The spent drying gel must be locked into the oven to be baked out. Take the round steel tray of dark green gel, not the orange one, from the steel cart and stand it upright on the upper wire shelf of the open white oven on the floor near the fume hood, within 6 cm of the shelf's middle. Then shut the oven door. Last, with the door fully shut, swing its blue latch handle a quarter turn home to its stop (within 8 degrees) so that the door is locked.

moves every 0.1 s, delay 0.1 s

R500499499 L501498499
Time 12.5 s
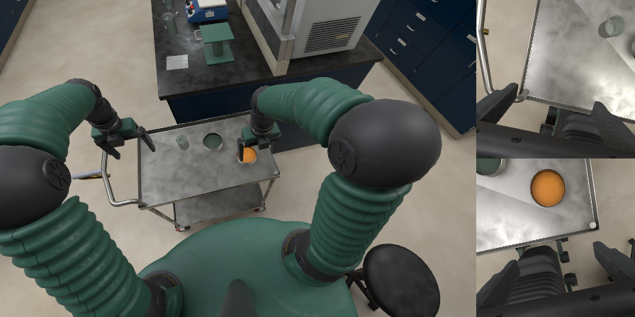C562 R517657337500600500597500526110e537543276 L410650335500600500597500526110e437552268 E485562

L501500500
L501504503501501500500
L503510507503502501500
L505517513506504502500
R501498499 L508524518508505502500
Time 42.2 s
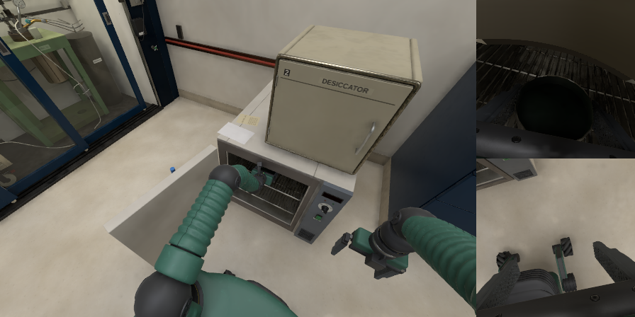C548 R587662288500600500585500447110e556548232 L544718425539551576589500455095e490621335 E532548

L511501521
L509500517
L505499509
hold
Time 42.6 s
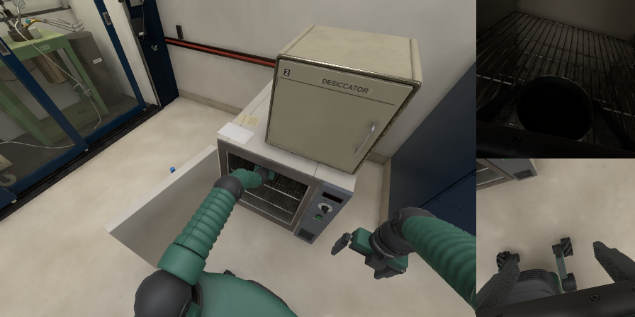C548 R587662288500600500585500447110e556548232 L549721435539552576589500454095e492632333 E532548

hold
hold
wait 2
L500497500
L500496501
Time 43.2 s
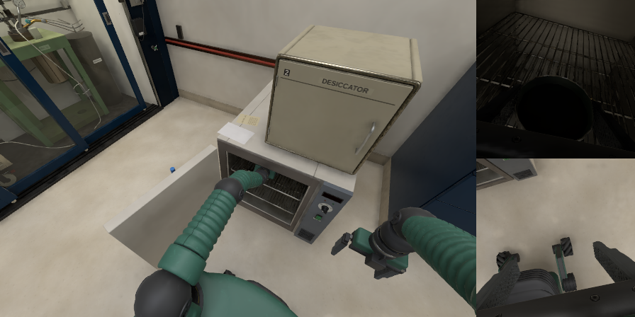C548 R587662288500600500585500447110e556548232 L549721435539551576589499455095e492633333 E532548

hold
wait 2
L500498499
L500500500
L500502500
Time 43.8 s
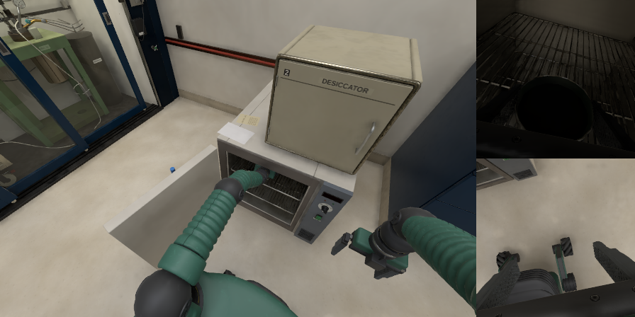C548 R587662288500600500585500447110e556548232 L549720436539551576589499455095e492633333 E532548

L500502500
L500502500
L501501501
L501502500
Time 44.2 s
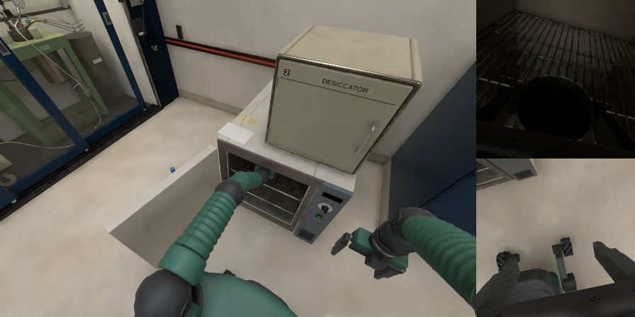C548 R587662288500600500585500447110e556548232 L549722436539551576589499455095e492636332 E532548

L500504500
L499498499
hold
hold
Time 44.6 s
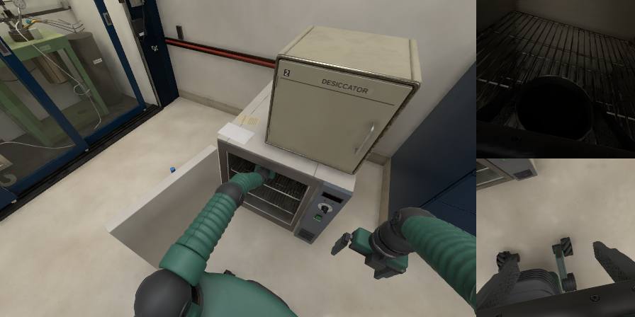C548 R587662289500600500585500447110e556548233 L550722437539551576589500454095e493638332 E532548

hold
hold
hold
L499499499500500501514
hold
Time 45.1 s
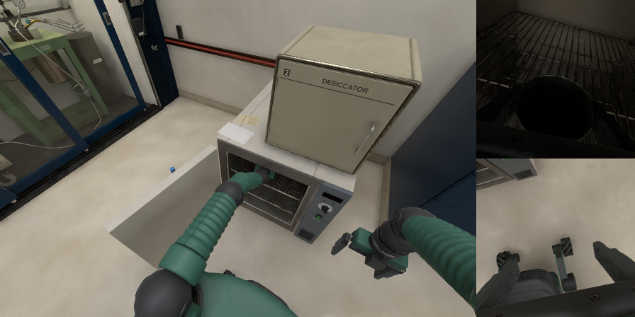C548 R587662289500600500585500447110e556548233 L550722437539551576589500455095e492637332 E532548

hold
hold
L498497495
L492493484
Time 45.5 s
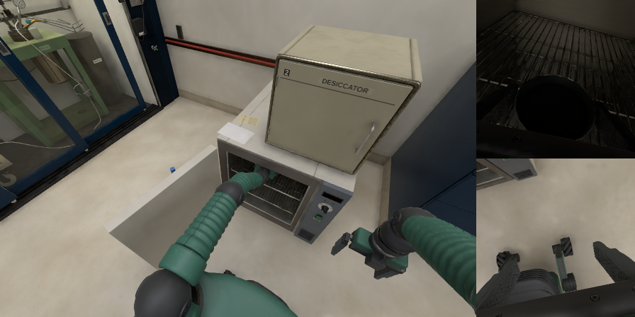C548 R587662289500600500585500447110e556548233 L550722437539551576589500454109e493637332 E532548

L486489474
L483486465
L480486460
L476487457
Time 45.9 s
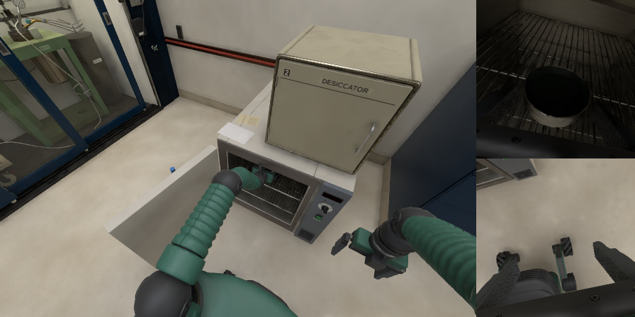C548 R587662289500600500585500447110e556548233 L544719427539551577589500455109e491622335 E532548

L473489454
L471491453
L471491452
L470491452
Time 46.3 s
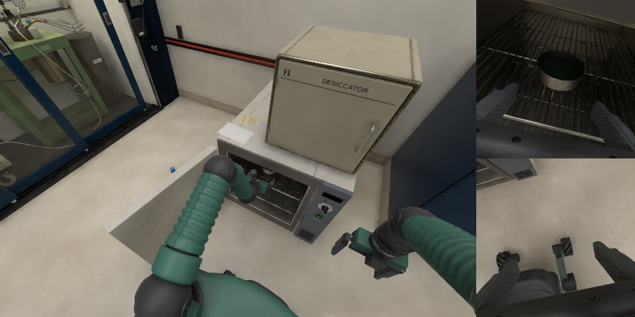C548 R587662289500600500585500447110e556548233 L535715410539551577589500455109e486607335 E532548

L470491452500500499500
L470491452
L471491454e487491501
L475492460
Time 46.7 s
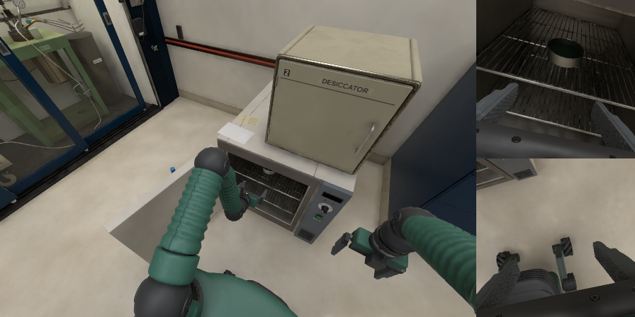C548 R587662289500600500585500447110e556548233 L521712387539551576589500455109e482599334 E532548

L481494469
L489496483
hold
hold
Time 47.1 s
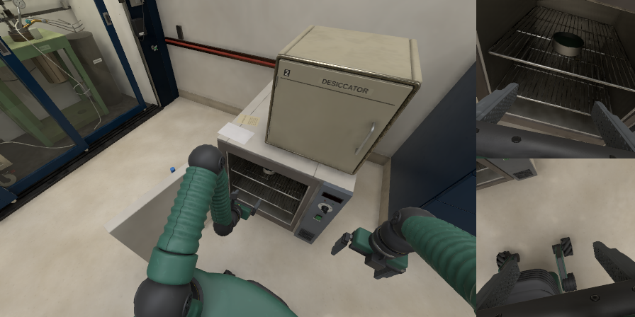C548 R587662289500600500585500447110e557548233 L512710375539551576589500455109e479598335 E532548

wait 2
L500499499
hold
L501499499
hold
L500499499
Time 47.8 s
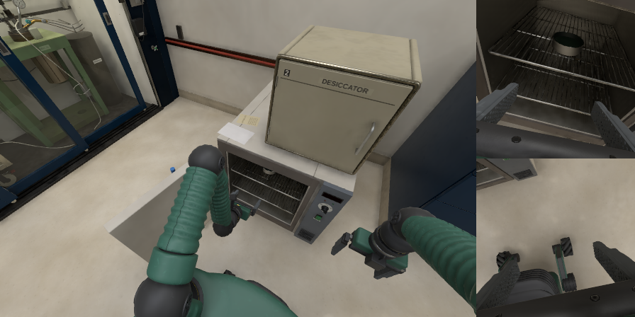C548 R587662289500600500585500447110e557548233 L513710374539551576589500455109e479598335 E532548

hold
B498500500
B490500501
B477500503
B464500505
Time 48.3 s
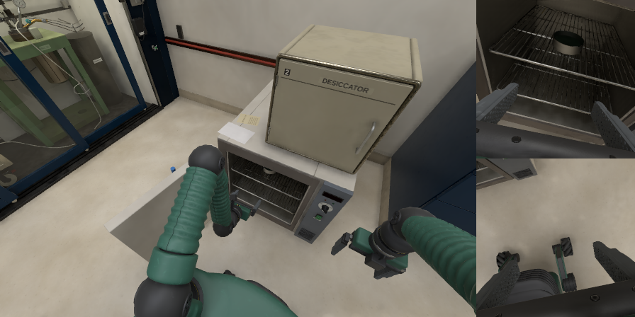C549 R587662288500600499585500447110e556548232 L512710374539552576589500455109e478598334 E532548

B453500506
B445501507
B441501507
B442500507
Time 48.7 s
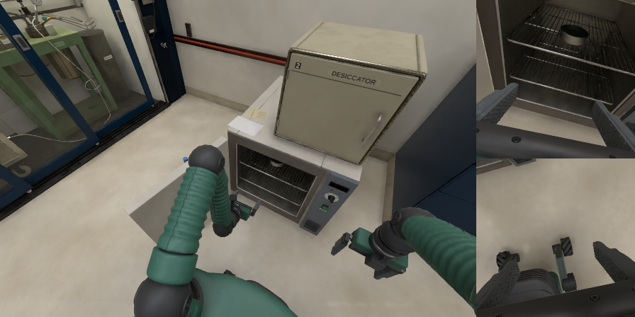C548 R587662288500600500585500447110e556548233 L512710374539551576589500455109e478598334 E532548

B446500507
B455500506
B466500504
B479500502
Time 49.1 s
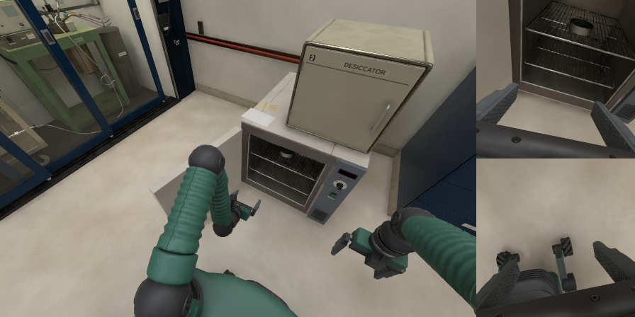C548 R588662289500600500585500447110e556548232 L513710375539551577589500455109e478598333 E532548

hold
hold
hold
hold
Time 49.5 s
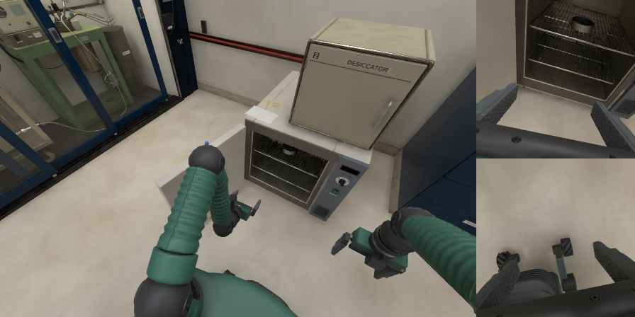C548 R588662289500600500585500447110e557548233 L513710374539551576589500455109e479598335 E532548

hold
hold
hold
L491496496500501500495
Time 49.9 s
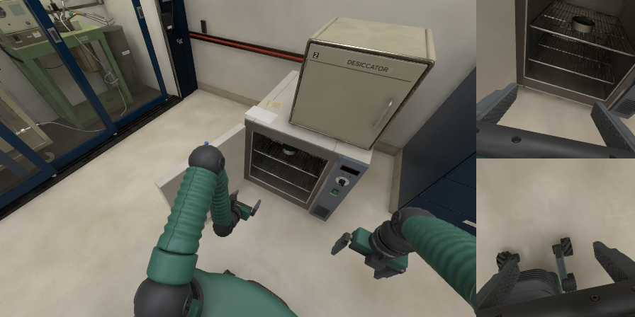C548 R587662289500600500585500447110e557548233 L512710374539551576589500455109e479598335 E532548

L480494493501502499485
L468492490502502499500
L459491487502503499488
L454490485502504498500
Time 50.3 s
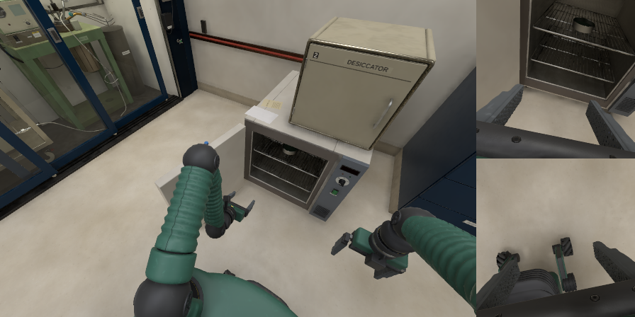C548 R587662289500600500585500447110e556548233 L505708372541550576588500453094e474598336 E532548

L451489485502504498489
L450489484502504498500
L451489484502504498488
L451489484502504498500
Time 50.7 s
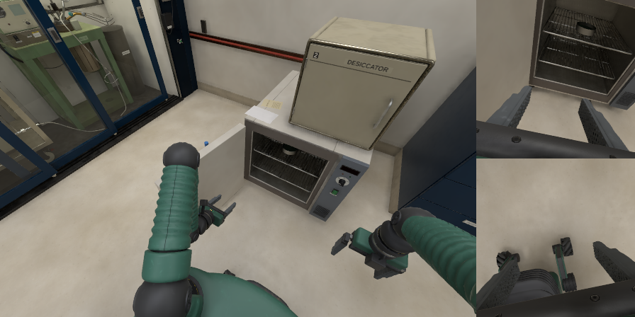C548 R588662289500600500585500447110e557548233 L484704365546547575585499448071e460598336 E532548

L451489485503504499489
L451489485503504499500
L451489484502504498488
L451489484502504498500
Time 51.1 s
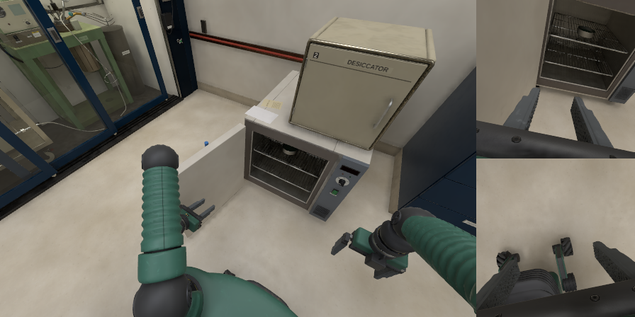C548 R588662289500600500585500447110e557548233 L463700359552544573582499443048e446599335 E532548

L452489484502504499489
L452489484502504499500e464503486
L451489485503504498488e459501481
L450489487503504498500e457499476
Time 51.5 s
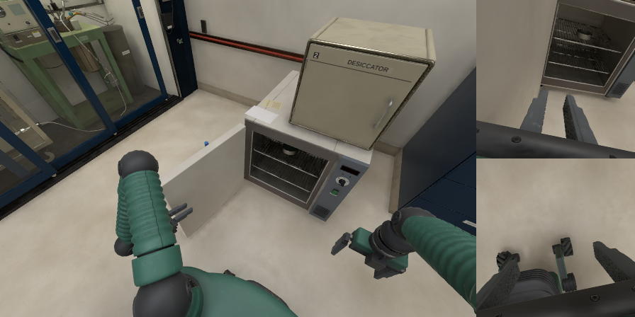C548 R588662289500600500585500447110e557548233 L443696352557541571578499438025e431600331 E532548

L450489491502504498495e461499475
L450490499502504499500e469503479
L451493507502504499500e472506479
L453495518502503499500e476511482
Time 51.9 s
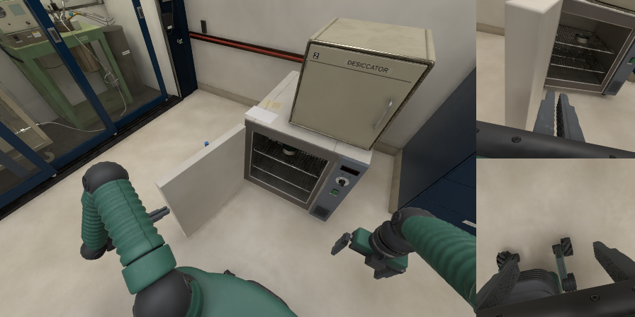C548 R588662289500600500585500447110e557548233 L424693349562538569575499434006e415601321 E532548

L456496526502502499500
L460497533502502499500
L467498537502502500500
L483498539502501500500
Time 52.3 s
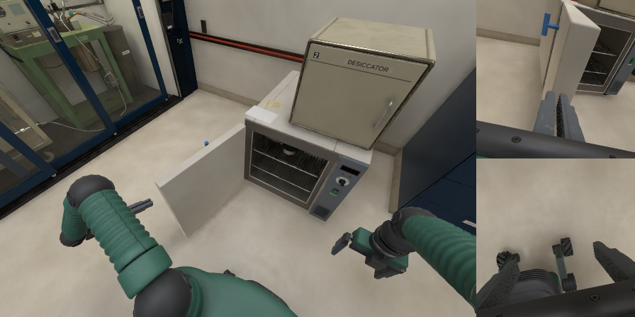C548 R588661289500600500585500447110e557548233 L402691359567534566571499429006e407608315 E532548

L500498539501500500500
L517498535501500500500
L528497529
L532497525
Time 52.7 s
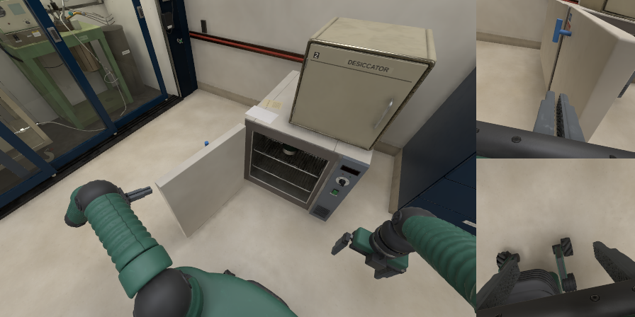C548 R588661289500600500585500447110e557548233 L399691373569533565569500427006e408613317 E532548

L532498523
L526499518
L518498513
L510498506
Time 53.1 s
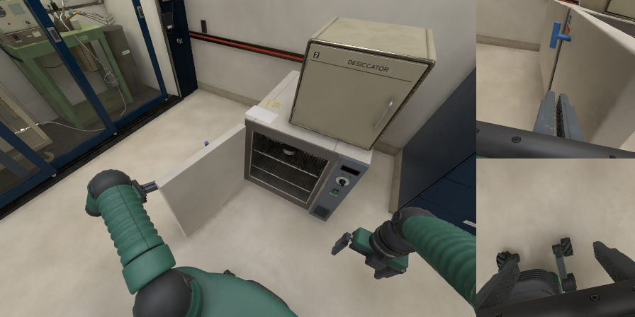C548 R588662289500600500585500447110e557548233 L413691384568533565569500428006e415609323 E532548

hold
hold
hold
hold
L507498493
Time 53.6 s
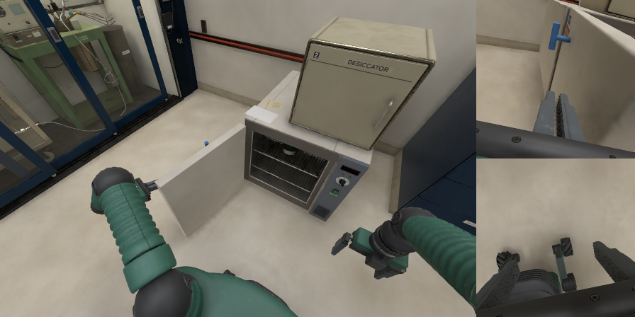C548 R588661289500600500585500447110e557548233 L415691386568533565569500428006e416609324 E532548

L514498486
L519497482
L522497480500501499500
L527497477500502499500
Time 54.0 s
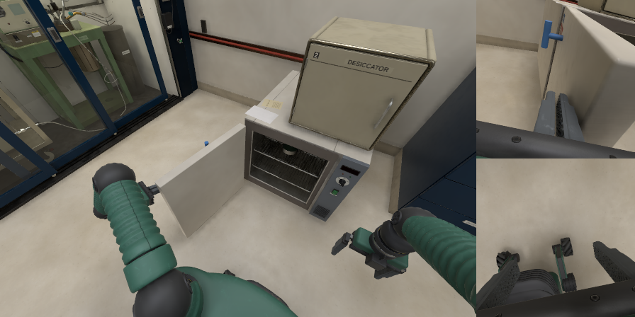C548 R588661289500600500585500447110e557548233 L421691380568533566570500428006e418605324 E532548

L532497475501503499500
L538497473501504499500
L544498471501504499500
L549498473501504499500
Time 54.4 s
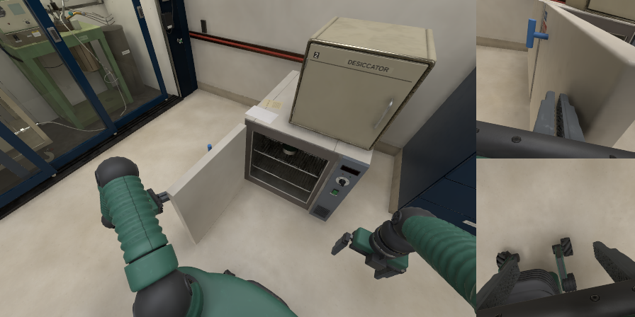C548 R588661289500600500585500447110e557548233 L435691370571532563567500426006e422600325 E532548

L550498476501504499500
L551498479500504499500
L552498481500505499500
L553498485501505499500
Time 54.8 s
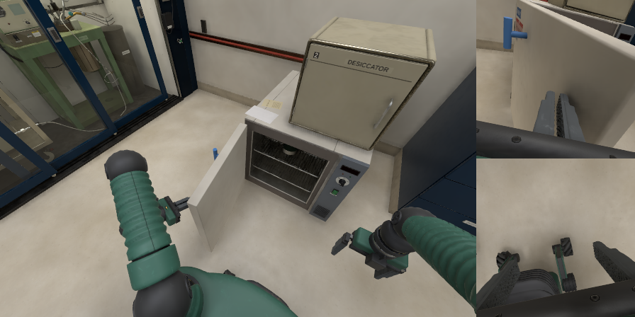C548 R588661289500600500585500447110e557548233 L454691361573530561564500423006e429596328 E532548

L554498488501504499500
L554498493
L554498497500500499500
L554498502501499499500
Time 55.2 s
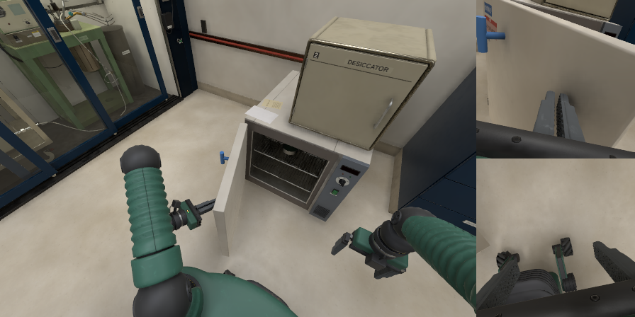C548 R588662289500600500585500447110e557548233 L480691356577529557560500420006e437595331 E532548

L554498506501499499500
L553498510501498499500
L552498512501497499500
L551498516501497499500
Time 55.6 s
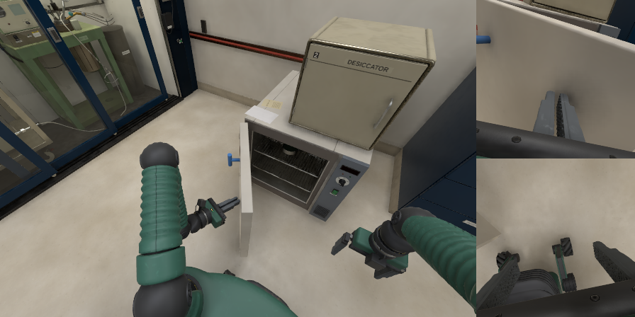C548 R588661289500600500585500447110e557548233 L503691359576527560562500421006e448596335 E532548

L550498518501497499500
L549498521501496499500
L547498524501496499500
L544498526502495498500
